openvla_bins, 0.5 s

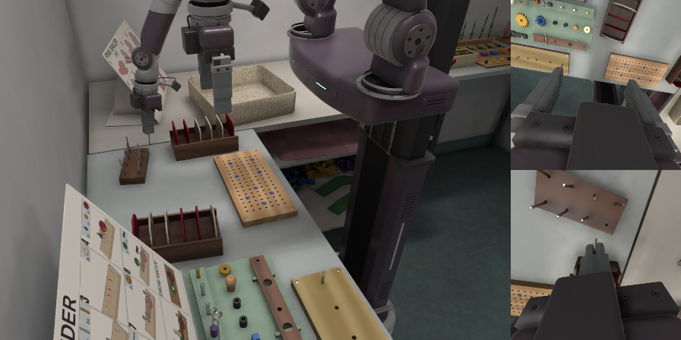R -325 -125 1228, -10 86 51, -61 -45 65, 3. L -70 -133 704, 0 82 57, -32 -55 77, 94. Base. Camera 718, 1 -82 -58

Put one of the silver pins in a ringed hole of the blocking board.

209 153 95 137 130 125 0 128 128 128 128 128 128 255 128 128 128
